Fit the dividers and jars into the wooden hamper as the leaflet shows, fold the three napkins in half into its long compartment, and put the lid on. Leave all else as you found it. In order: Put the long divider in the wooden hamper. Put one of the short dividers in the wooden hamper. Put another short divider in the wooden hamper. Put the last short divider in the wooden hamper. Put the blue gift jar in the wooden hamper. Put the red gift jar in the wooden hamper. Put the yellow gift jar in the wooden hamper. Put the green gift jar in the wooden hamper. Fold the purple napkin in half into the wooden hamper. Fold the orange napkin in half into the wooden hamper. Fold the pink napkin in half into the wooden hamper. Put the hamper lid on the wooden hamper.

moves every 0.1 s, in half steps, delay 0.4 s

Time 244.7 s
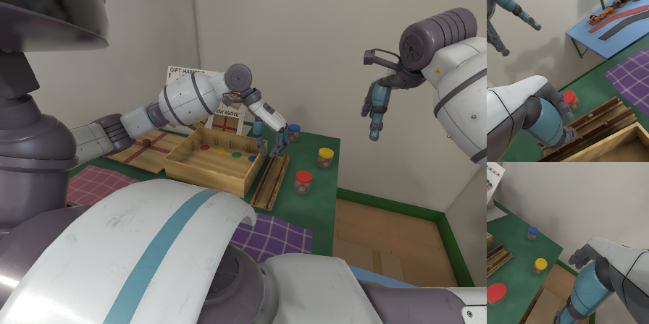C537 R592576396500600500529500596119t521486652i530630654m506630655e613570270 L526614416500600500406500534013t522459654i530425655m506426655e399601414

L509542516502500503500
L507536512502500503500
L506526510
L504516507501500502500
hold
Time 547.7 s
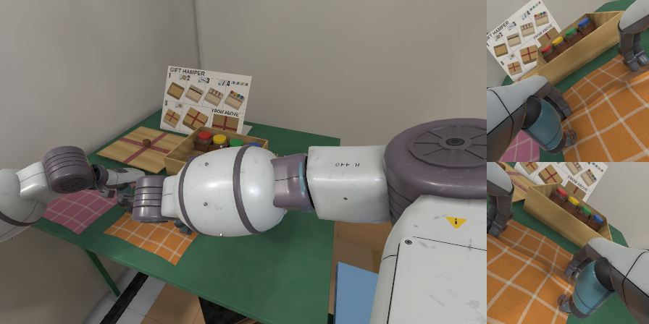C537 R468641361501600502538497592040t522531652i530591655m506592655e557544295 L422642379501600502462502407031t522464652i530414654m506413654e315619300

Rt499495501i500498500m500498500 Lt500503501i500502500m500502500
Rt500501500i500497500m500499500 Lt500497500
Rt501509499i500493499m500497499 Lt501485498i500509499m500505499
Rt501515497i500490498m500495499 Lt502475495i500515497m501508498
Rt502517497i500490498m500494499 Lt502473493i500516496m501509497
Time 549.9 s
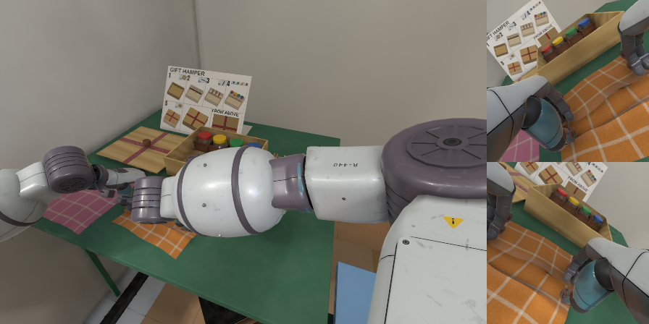C537 R468641361501600503538497592016t522543652i530579654m506581654e557544295 L422642379501600502462502407016t522459652i530423655m506422654e315619300

R499502498 L500500500
R499500498
L500498500
hold
Rt500498500 L500500500
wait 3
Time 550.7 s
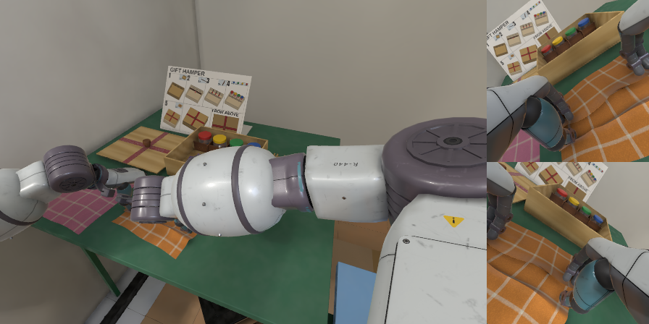C537 R467641361501600503538497592021t521539653i530579654m506581654e557544295 L422641379501600501462502407018t522461653i530423655m506422654e315619300

R500502500502500499500 L500502500502500499500
R500504500
R500504500502500499500t500497501i500502501m500502501 L500502500502500499500t500502500i500497500m500498501
Rt500493501i500506501m500505501 Lt500507500i500493500m500494501
Rt500491500i500508500m500506500 L501504502t500509500i500491500m500491500
Rt500490501 Lt500509500i500493500m500493500
Rt500490501 Lt500509501i500496500
Rt500490501 Lt500508501
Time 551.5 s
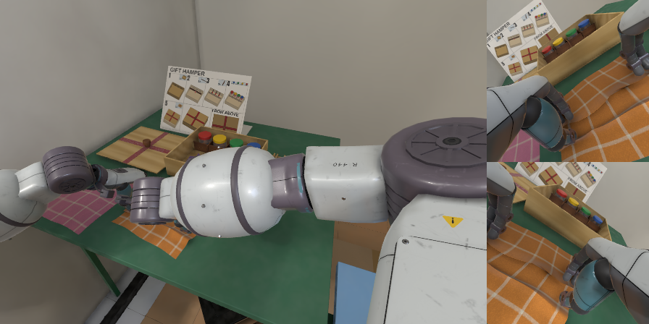C537 R467641361502600504538496592023t521538653i530580655m506582654e556544295 L422641379501600503462503408021t522462653i530421655m506421654e314619300

Rt500489501 Lt500508501
Rt500490501
R500506500
R501506502t500492501 L500504500t500506501
L501504502
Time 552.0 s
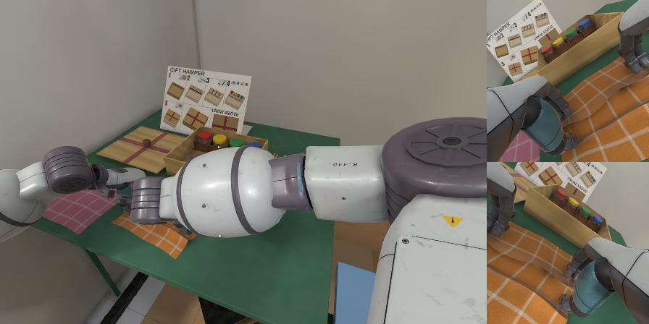C537 R468641361502600504538496592035t521531652i530587654m506587654e556544295 L423642380501600503462503408037t522470653i530413655m506413655e315619300

hold
R500506500t500493501
Rt500494502 Lt500503500
hold
hold
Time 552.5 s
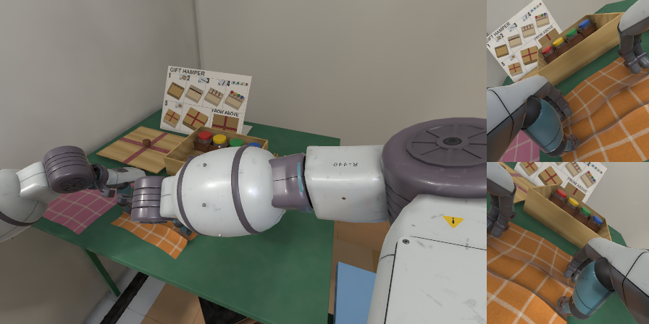C537 R468641361502600503538496592039t522528653i530587654m506587654e557544295 L423641380501600503462503407040t521473653i530413655m506413655e315619300

hold
R500506500500500500500 L500502500t500502501
R503504501498500501500 L500500500498500501500
R503502501497500502500 L499500498497500502500
R502500499497500502500t499495500 L499500498495500503500
R500500500t499497500 Lt500501500
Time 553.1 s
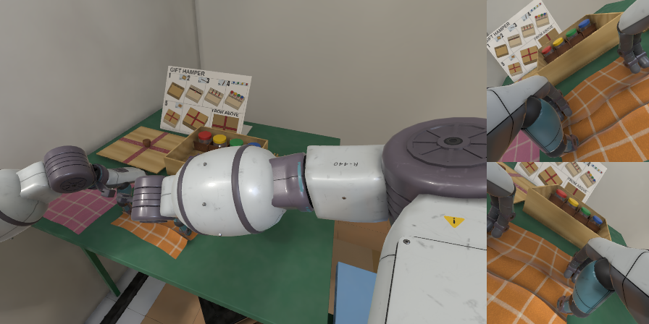C537 R468641362502600503538496592039t521528654i530587654m506587654e557544295 L423641380501600503462503408040t521473653i530413655m506413655e315619300

Lt500499500
Rt500503499 Lt500498499
Rt500505499i500499500m500499500 Lt500496499i500502500m500502500
Rt500508499i500496500m500496500 Lt500493500i500505500m500505500
Lt500495500i500505500m500505500
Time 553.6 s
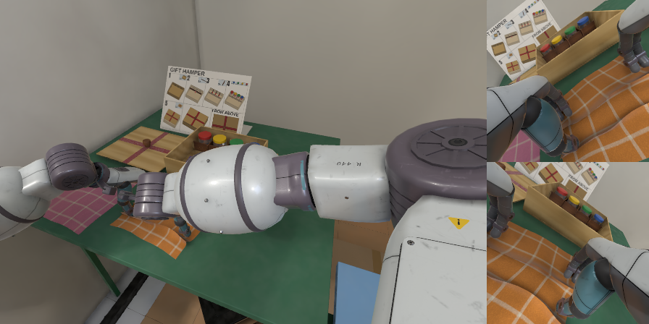C537 R468641362500600501538499592044t521523654i530587654m506587654e557544294 L423641380500600500462500407041t521474654i530413655m506413655e316619301

Rt500505500i500496500m500496500 Lt500496500i500505500m500505500
Rt500504500i500496500m500496500 Lt500495500i500505500m500505500
Rt500504500i500496500m500496500 Li500505500m500505500
Rt500504500i500496500m500496500 Lt500496500i500505500m500505500
Rt500504500i500496500m500496500 Lt500495500i500505500m500505500
Rt500504500i500496500m500496500 Lt500495500i500506500m500505500
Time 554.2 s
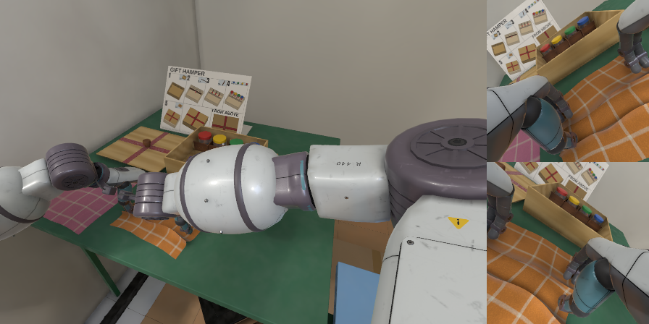C537 R468641362500600501538499592031t521532653i530583654m506583654e557544295 L423641380500600500462500407029t521467653i530418655m506418655e316619301

Rt500504500i500496500m500496500 Lt500495500i500506500m500505500
Rt500504500i500496500m500496500 Lt500495500i500506500m500506500
Rt500504500i500496500m500496500 Lt500495500i500506500m500506500
Rt500504500i500495500m500496500 Lt500494500i500506500m500506500
Rt500504500i500495500m500495500 Lt500494500i500507500m500506500
